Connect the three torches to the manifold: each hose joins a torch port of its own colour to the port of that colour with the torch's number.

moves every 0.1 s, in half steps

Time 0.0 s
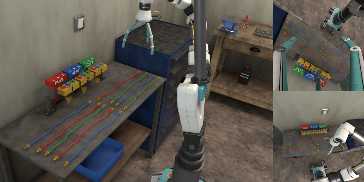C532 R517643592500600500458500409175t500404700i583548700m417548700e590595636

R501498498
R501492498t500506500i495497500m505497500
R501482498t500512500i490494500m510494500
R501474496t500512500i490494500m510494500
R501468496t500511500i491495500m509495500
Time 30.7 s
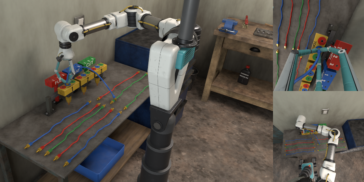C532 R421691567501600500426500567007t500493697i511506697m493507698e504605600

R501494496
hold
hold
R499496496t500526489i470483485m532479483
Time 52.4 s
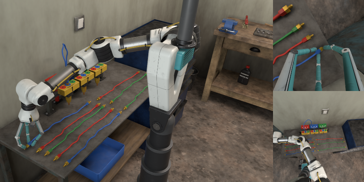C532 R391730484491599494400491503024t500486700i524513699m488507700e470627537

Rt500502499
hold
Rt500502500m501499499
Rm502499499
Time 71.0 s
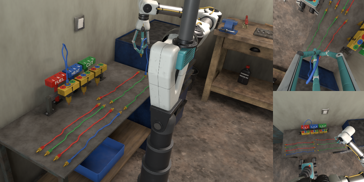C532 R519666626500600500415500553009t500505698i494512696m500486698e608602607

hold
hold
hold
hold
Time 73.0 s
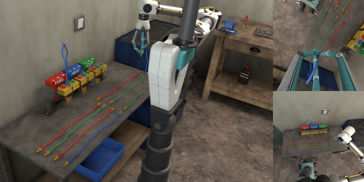C532 R519666626500600500415500553009t500505698i494512696m500486698e608602607

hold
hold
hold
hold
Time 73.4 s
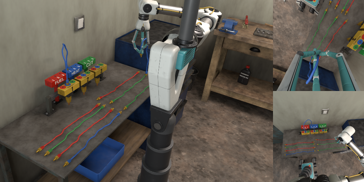C532 R519666626500600500415500553009t500505698i494512696m500486698e608602607

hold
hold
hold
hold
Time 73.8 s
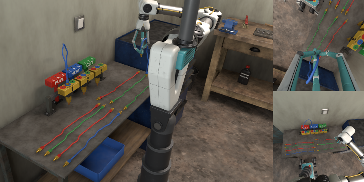C532 R519666626500600500415500553009t500505698i494512696m500486698e608602607

R514486505
R526476516
R545466533
R558466544
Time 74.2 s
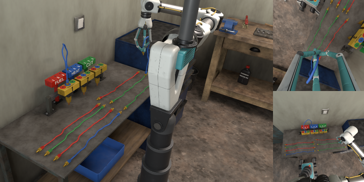C532 R523663629500600500415500553009t500505698i494512696m500486698e610603606

R560482554e530520479
R556508555e526520481
R538542538e519520485
R516568515
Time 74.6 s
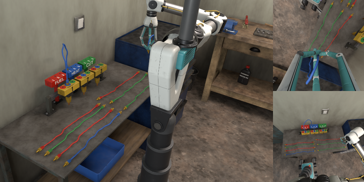C532 R531665637500600500415500553009t500505698i494512696m500486698e615606603

R495580487
R480582468500498500500
R470576452498498500500
R464572443497496503500
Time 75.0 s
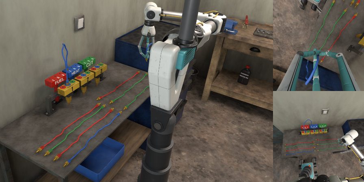C532 R528678633500600499415500552009t500505698i495512697m500486698e615606603

R459566438495496503500
R458564434495496503500
R458562434495496503500
R457560432495496505500
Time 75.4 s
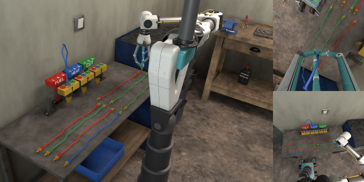C532 R521689623499600496414501550009t500505698i495512697m499486698e611604605

R455560432495496505500t500492502i504496503m494510502
R457560432495496505500t500486501i509499503m488515502
R458560434495496505500t500487501i509500502m487518502
R458560434493496506500i509499502m491519502
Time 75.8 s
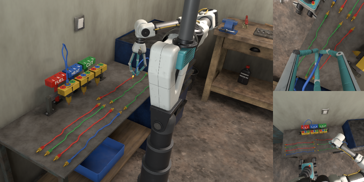C532 R514699613496600493413500548009t500492699i503511699m487502700e606603609

R458562434493496506500i506494500m501513500
R458562434493494506500t500499500m505506499
R458564434491494506500m506501500
R460564435491494506500m506497499
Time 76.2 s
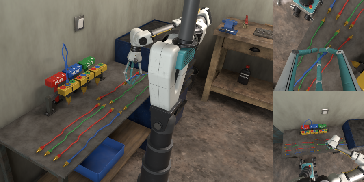C532 R507709602494599489411500546009t500491699i508504699m488510700e598603612

R463564437490494509500m505496499
R463560439490494509500m506496499
R469552446492494508500m507496498
R475540456493496506500m506496499
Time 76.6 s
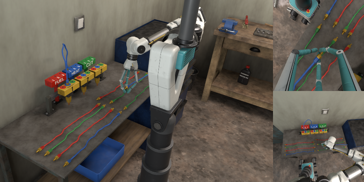C532 R501719593491598483410499543005t500491699i508504699m494506699e589604615

R485526473m502498499
Rm499499500
Rm498500500
hold
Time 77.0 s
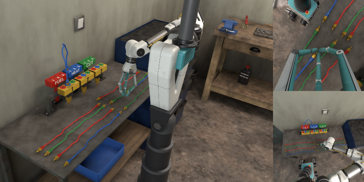C532 R500721591490598482410499543005t500490699i508504699m493505699e586605616

hold
hold
hold
hold
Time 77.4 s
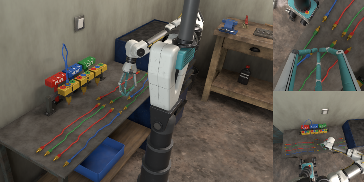C532 R500721591490598482410498543005t500490699i508504699m493505699e586605616

hold
hold
hold
R507494503503512495500t500496500i504503500m495502500
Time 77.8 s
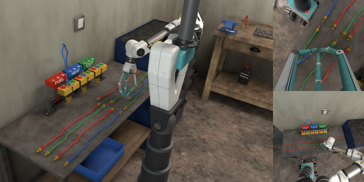C532 R500721591490598482410498543005t500490699i508504699m493505699e586605616

R516492507508526490500t500490500i509505500m491505500
R521490511511538487500t500486500i512507500m487507500
R526492513513542487500
R526492513515544486500
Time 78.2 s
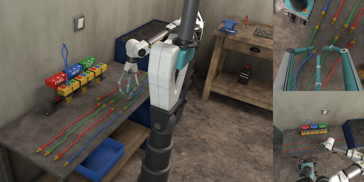C532 R503720594493599489419501559034t500476699i520511699m480512699e587605616

R528492514515546486500
R527490512515546486500
R526490513514542489500
R516492509511530493500
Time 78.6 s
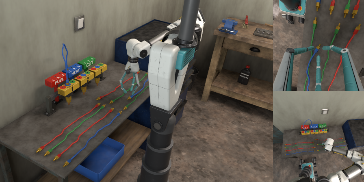C532 R508719597499600498436501577036t500476699i521512699m479512699e588606615

R509496504
hold
hold
hold
hold
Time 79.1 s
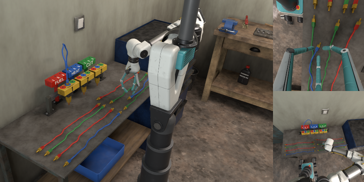C532 R508719597500600500440500580036t500476699i521512699m479512699e589606615

R501512498
R501528498
R501542498
R500546498
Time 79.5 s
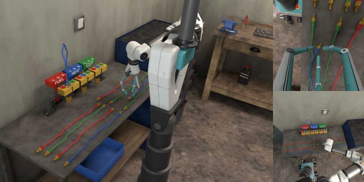C532 R508724597500600500440500580036t500476699i521512699m479512699e587607616

R499542496500498500500
R499534496
R501522498
R501510498
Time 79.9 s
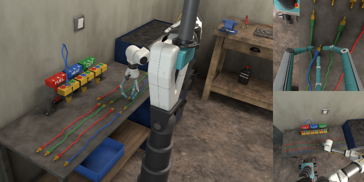C532 R508729597500600499439500579036t500476699i521512699m479512699e584609616

R501502498502500500500
hold
hold
hold
Rt500506501i494496501m506497501
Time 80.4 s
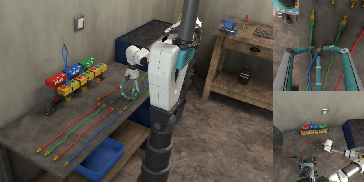C532 R508730597500600500439500579036t500476699i521512699m479512699e584609616

hold
Rt500507500i493496500m506496500
Rt500508499i495498499m506497499
Rt500507499
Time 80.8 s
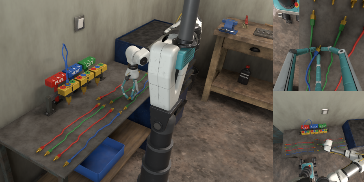C532 R508730597500600500439500579020t500484700i514508700m486509700e584609616

Rt500508499i495497499m504497500
Rt500509499i494494499m505495500
Rt500509498i492492498m506493499
Rt500511497i492490497m507491497
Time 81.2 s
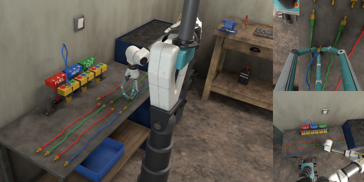C532 R508730597500600500439500579017t500486701i513509701m487508701e584609616

Rt500513496i492489496m508490496
Ri493488496m507490496
hold
hold
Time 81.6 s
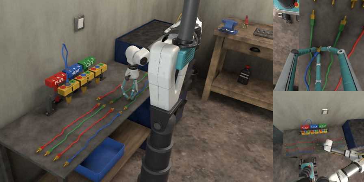C532 R508730597500600500439500579016t500486701i513507700m488507700e584609616

R499496496
R496486491500496500500
R488476484500492500500
R480470474500488500500
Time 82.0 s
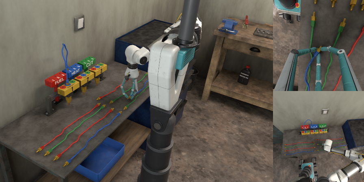C532 R508728596500600500437500578016t500486701i513507700m488507700e584609616

R471470466500482500500
R468476458500478500500
R465484455500476500500
R461490449500474500500t500505497i497501499m502498498
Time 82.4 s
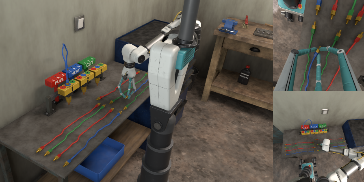C532 R503725591500600500429500570014t500486701i510504699m487509701e579609617

R460496450500474500500t500507497i498504500
R459498446500474500500t500508497i503506501m503493497
R462504451500474500500t500501500i503502501m501498499
R464510453500476500500t500497501i502499500m500501500
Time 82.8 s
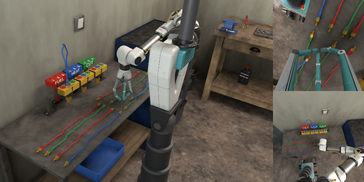C532 R497725584500600500420500560008t500494698i511509699m489504698e570610618

R468518458500478500500t500496502m499502501
R474526467500482500500t500497501
R482528475500486500500i500499500
R491522486
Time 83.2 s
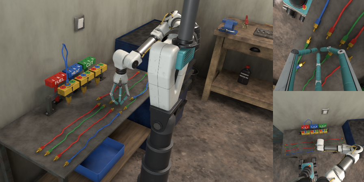C532 R492729578501600500414500551012t500489699i512507699m489506699e562613618

hold
R499504496
hold
hold
hold
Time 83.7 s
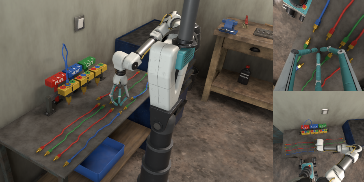C532 R492730578500600500413500550012t500489699i511507699m489506699e561614618

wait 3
R500498498
hold
hold
R500480498t500493500i504503500m496503500
R501460498t500487500i509505500m491506500
R502434500m491505500
R504420499500502500500t500494500i505503500e534462504
